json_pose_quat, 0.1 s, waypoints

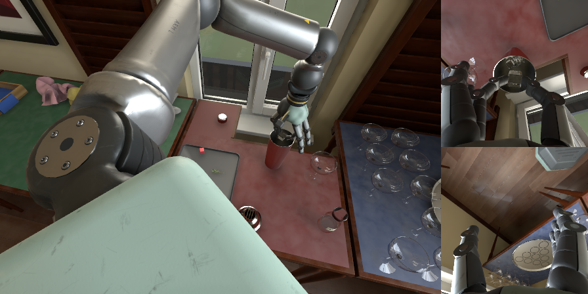R 424 -541 1082, 0 0 -100, 0 100 0, 126, tips 0 -75 145, 23 74 147, 0 74 147, -23 74 147. L 557 287 935, -1 0 -100, -16 99 0, 19, tips 0 20 145, 23 -82 144, 0 -17 147, -23 -82 144. Base. Head 52 53. Camera 101 57 1479, 37 47 -80, 79 -62 0
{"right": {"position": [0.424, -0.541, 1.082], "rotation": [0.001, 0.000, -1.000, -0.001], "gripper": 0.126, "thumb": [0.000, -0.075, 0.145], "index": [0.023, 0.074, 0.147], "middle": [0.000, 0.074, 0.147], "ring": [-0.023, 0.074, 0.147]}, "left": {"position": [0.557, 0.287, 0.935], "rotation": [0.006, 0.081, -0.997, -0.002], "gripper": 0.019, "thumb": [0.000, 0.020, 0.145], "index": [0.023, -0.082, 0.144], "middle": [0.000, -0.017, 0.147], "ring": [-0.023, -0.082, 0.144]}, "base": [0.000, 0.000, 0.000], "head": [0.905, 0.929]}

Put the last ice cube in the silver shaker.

{"left": {"rotation": [0.004, 0.081, -0.997, -0.001], "gripper": 0.005, "thumb": [0.000, 0.011, 0.142], "index": [0.023, -0.078, 0.145], "middle": [0.000, -0.004, 0.142]}, "base": [0.000, 0.000, -0.001], "head": [0.899, 0.929]}
